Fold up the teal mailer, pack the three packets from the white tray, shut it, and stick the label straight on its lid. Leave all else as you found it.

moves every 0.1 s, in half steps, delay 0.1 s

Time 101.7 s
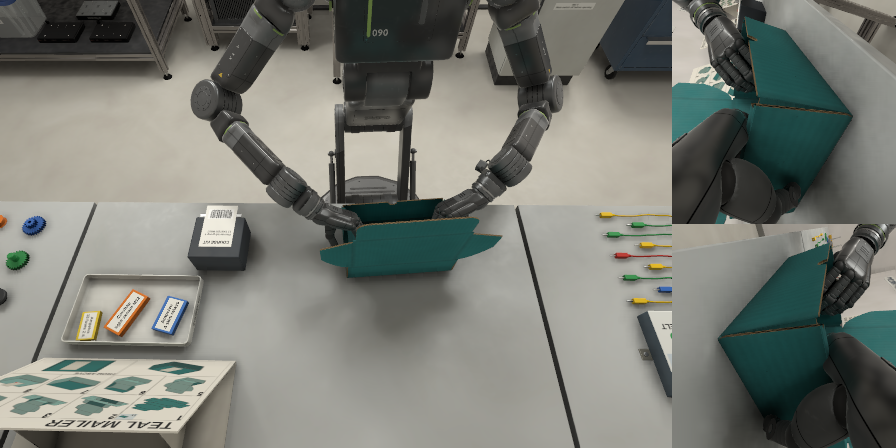C559 R509718360520581444598489519027t515526624i521568625m505568625r488568622l472570609e426673438 L568712365492580441599511502017t515467623i521435624m504435625r488434622l472432610e635686456

R492420505506510500500 L509402507518488501500t500510501i500497501
R497396508516516499500 L521408509520486503500t500505501m500498501l500499499
R507400510522524500500 L545432511516490503500
R519418513526530500500 L573458513510494501500
R543444519528538496500 L599478515e559462538
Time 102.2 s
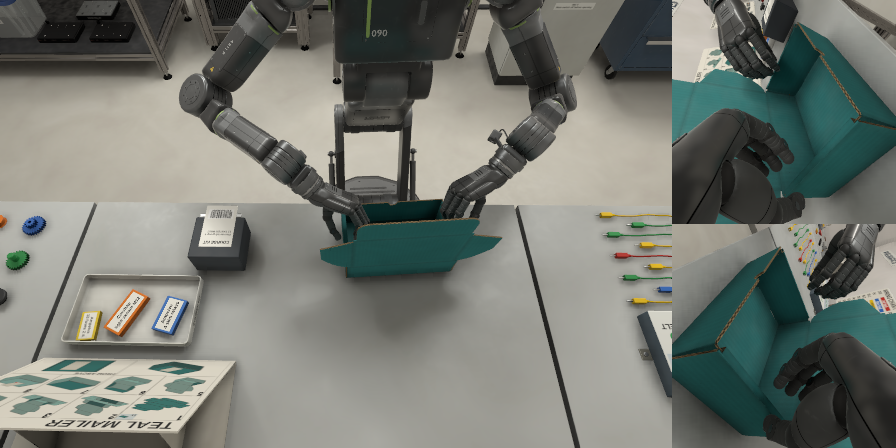C559 R509697362512588453599488502027t515526624i521568625m505568625r488568622l472570609e423667433 L576694368495587451598512512029t515476624i521432625m504431626r488431622l472428609e642679452

R562464524530548494500 L615484516i500499500l500501500e562458554
R574478527530554492500 L623486518e560454558
R574484527530558492500 L623486518
R574486529530558494500 L623488516
R572486527528556494500 L617488514
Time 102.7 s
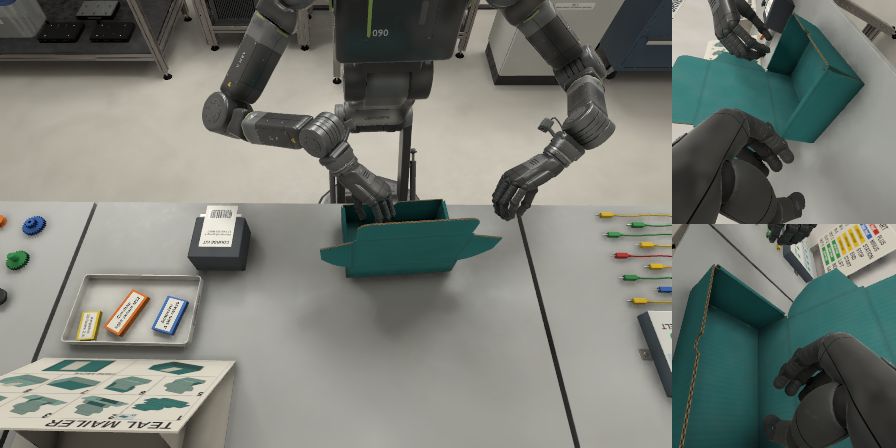C559 R525692369500597474589488456027t515526624i521568625m505568625r488568622l472570609e440676426 L606690372495587451598512513030t515476624i521431625m504431626r488431622l472429609e656668466

R572486527528556494500 L605488513
R570488525528556492500 L585490512
R568488525528554494500 L549494507
R560490524524548494500 L516496503
R537492516516530497500e559502484
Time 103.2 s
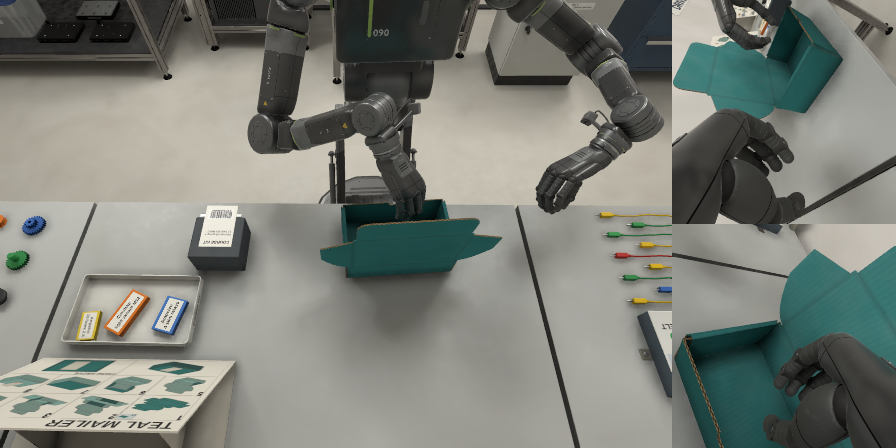C559 R543689376499600498559499419027t515526624i521568625m505568625r488568622l472570609e466683420 L624689374495587451598513513030t515476624i521431625m504431626r488431622l472429609e661662472

Re519496491 L496498500
R496498500500502500500
hold
R498500502500500500500
hold
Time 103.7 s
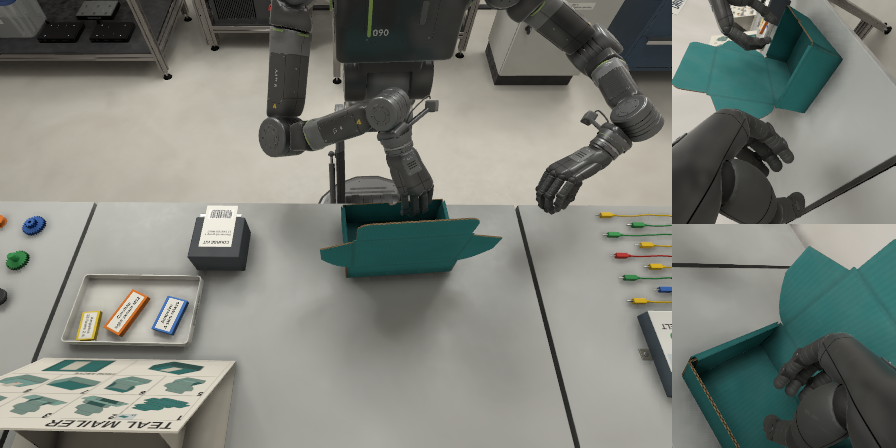C559 R544689377500600500554501416027t515526624i521568625m505568625r488568622l472570609e469683419 L623688374496587452598512513030t515476624i521431625m504431626r488431622l472429609e661662472

R500498500
L498500502
hold
L498498502
hold
hold
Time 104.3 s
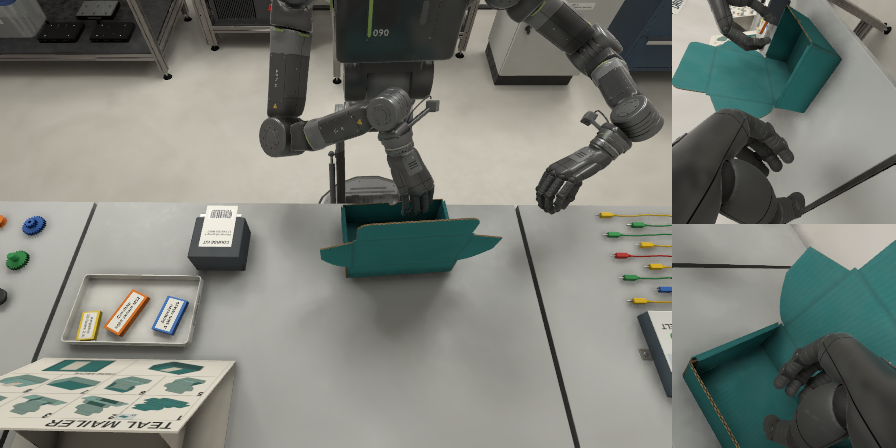C559 R545689377499600501554501416027t515526624i521568625m505568625r488568622l472570609e469683419 L624689375495587452598512513030t515476624i521431625m504431626r488431622l472429609e661662472

hold
B500497501
B501490506
B503479512
B504467518
B505456523
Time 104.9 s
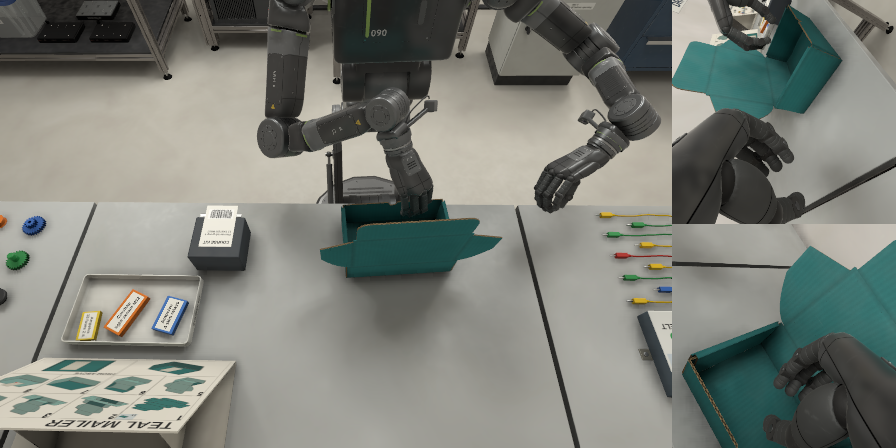C559 R542688376499600500556501417027t515526624i521568625m505568625r488568622l472570609e462683416 L621689376496587451598513515030t515476624i521431625m504431626r488431622l472429609e653662475

B507448528
B508442532
B508437535
B509435536
B509434536
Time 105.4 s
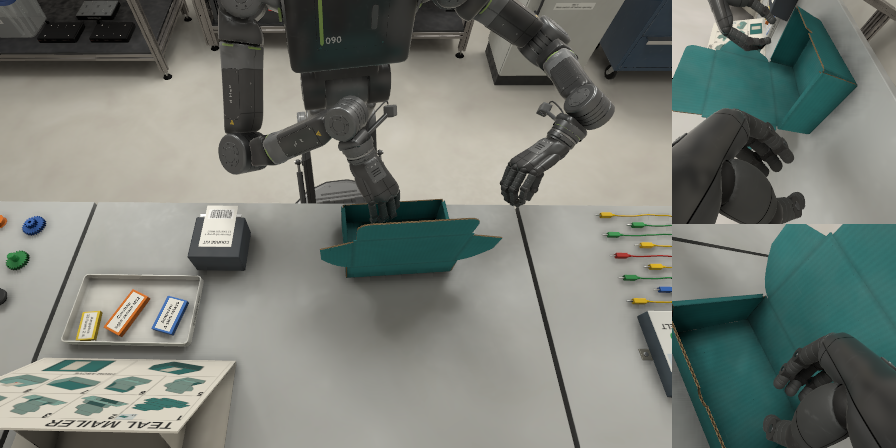C559 R522689372499600500565501424027t515526624i521568625m505568625r488568622l472570609e439683401 L601688380502587451596512526030t515476624i521431625m504431626r488431622l472429609e621662482

B509435536
B508439534
B507445530
B506453526
B505461521
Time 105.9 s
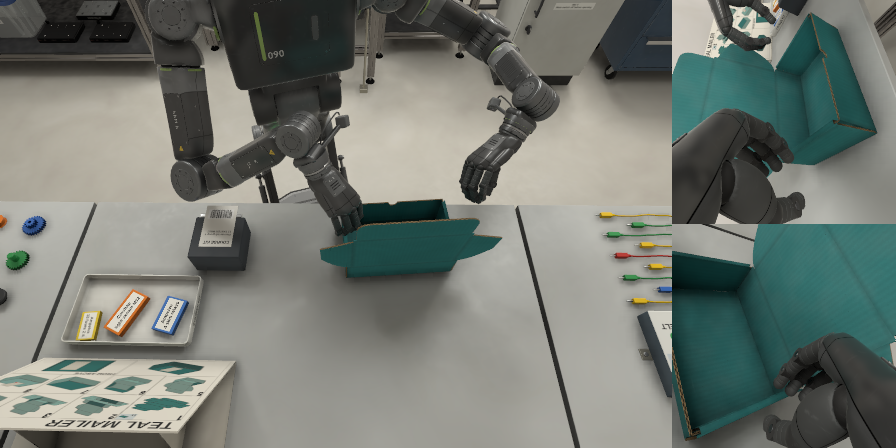C559 R503689364500600500574501433027t515526624i521568625m505568625r488568622l472570609e418683383 L580688382508587452592512538030t515476624i521431625m504431626r488431622l472429609e588662486

B503472516
B502483509
hold
hold
hold
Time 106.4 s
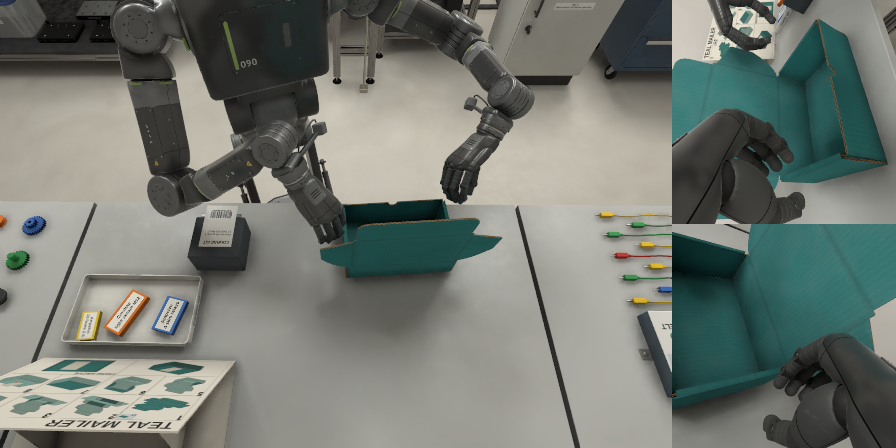C559 R497689360500600501577501436027t515526624i521568625m505568625r488568622l472570609e413683378 L573688382510587453590512541030t515476624i521431625m504431626r488431622l472429609e580662486

hold
hold
hold
hold
hold
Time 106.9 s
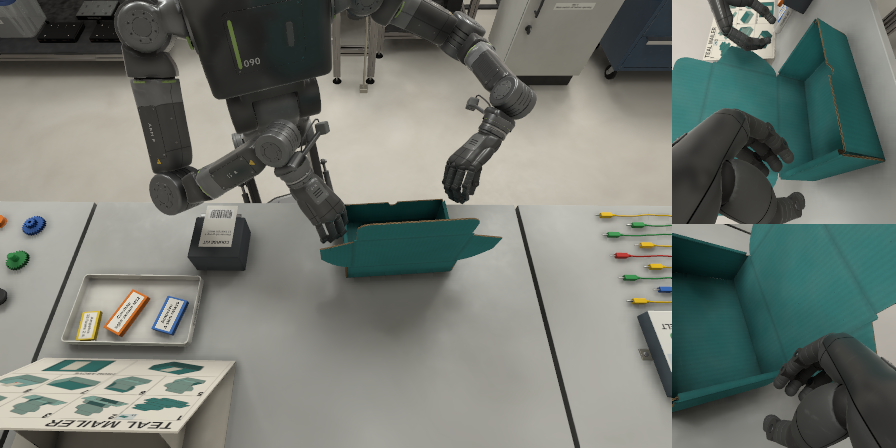C559 R497689361499600500576501436027t515526624i521568625m505568625r488568622l472570609e412683378 L573689382510587452590512541030t515476624i521431625m504431626r488431622l472429609e580662486

hold
Ri500501500 L498498500
Rt500494502i500508502m500503501r500498499
Rt500482502i501519502m500514502r501485490l502492498
Rt500471500i502529500m501528501r502472470l506474485
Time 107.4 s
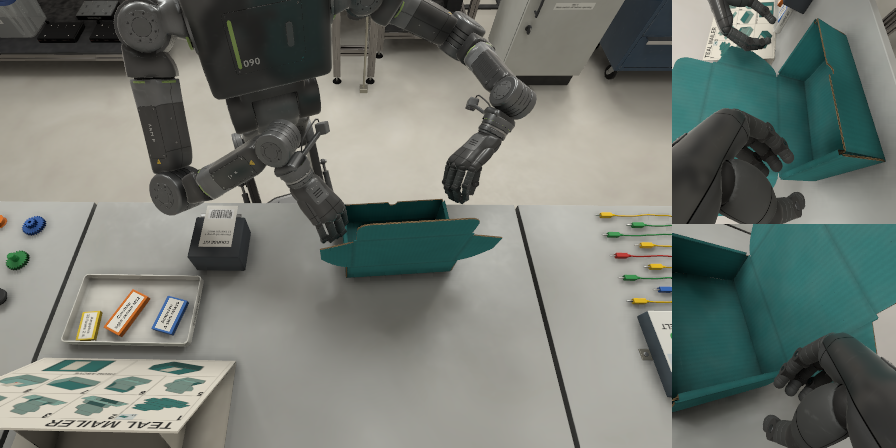C559 R497689361499600500576501436035t515522625i521573627m504570626r488566621l472570609e412683378 L573689382510587452590512541030t515476624i521431625m504431626r488431622l472429609e580662486

Rt500470497i502528497m502531499r502475458l507469466
Rt500479497i502517497m502523498r501490462l504481458
Ri501508498m501512498r500500476l500496470
Rr500501492l500502486
Rr500500498l500500495 L498498500
